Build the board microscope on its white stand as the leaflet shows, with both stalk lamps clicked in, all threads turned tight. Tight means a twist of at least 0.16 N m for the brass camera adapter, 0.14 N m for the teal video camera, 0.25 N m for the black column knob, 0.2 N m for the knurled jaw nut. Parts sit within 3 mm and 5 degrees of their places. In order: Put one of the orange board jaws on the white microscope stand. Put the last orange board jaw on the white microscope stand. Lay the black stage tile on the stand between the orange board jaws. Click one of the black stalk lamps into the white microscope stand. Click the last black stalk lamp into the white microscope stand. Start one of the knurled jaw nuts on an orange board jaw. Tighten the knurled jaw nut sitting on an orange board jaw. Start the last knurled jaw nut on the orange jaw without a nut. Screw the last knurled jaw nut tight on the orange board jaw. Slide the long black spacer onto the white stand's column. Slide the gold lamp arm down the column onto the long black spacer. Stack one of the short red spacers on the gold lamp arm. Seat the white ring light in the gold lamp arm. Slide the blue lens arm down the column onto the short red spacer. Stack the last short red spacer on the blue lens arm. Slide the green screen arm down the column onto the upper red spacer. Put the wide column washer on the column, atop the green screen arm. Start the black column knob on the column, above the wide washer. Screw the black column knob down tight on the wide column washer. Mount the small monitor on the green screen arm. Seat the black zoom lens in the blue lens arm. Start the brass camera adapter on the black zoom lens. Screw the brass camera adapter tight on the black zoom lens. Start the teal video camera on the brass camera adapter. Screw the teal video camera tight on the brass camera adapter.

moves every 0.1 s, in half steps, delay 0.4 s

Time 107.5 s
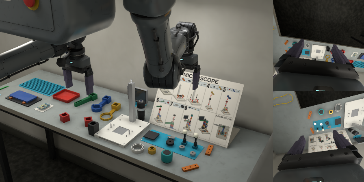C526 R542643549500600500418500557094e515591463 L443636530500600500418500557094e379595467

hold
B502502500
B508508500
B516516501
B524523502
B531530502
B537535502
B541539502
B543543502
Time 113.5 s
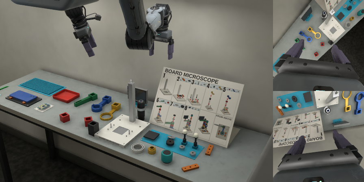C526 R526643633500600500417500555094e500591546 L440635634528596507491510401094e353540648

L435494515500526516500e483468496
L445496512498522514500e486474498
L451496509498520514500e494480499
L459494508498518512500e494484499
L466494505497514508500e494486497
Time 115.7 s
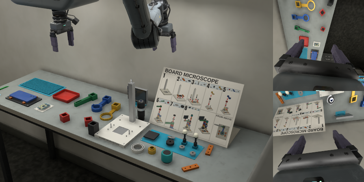C526 R532634640518598509414511551094e508589546 L407633641500600500442500418094e344524647

R509446537519470463500
R508454527515460460500
R508464515506450457500
R516478500498442454500e588452467
R524492484487436453500e593442461
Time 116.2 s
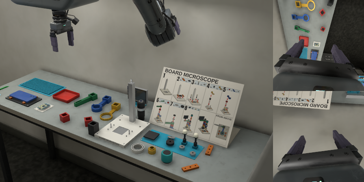C526 R538618652544584533413532537094e525583544 L407633641500600500442500418094e344524647

R535508465477434453500e586438453
R541522448467436454500e579438444
R549532429461436455500e570434440 L500500500
R552542410456438460500e565432432
R553552390453442464500e557432429
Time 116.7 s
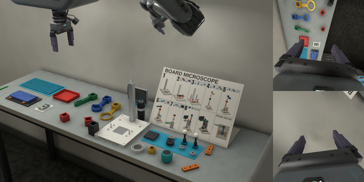C526 R542611653552564556424565497094e544572537 L407633641500600500442500418094e344524647

R549558372450446473500e546434427
R544564354449452481500e536438424
R536568337448456487500e528440423
R524568325449460495500e520444425
R511562319450464503500e512450426
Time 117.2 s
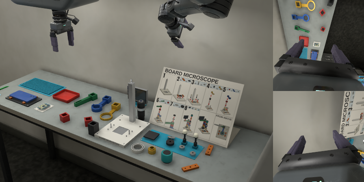C526 R555621631542568560475573436094e564554519 L407633641500600500442500418094e344524647

R499554318453468509500e504458429
R486544326458474514500e499462437
R477536338462480517500e496470442
R472526359468484517500e493478450
R467518379474488516500e494480456
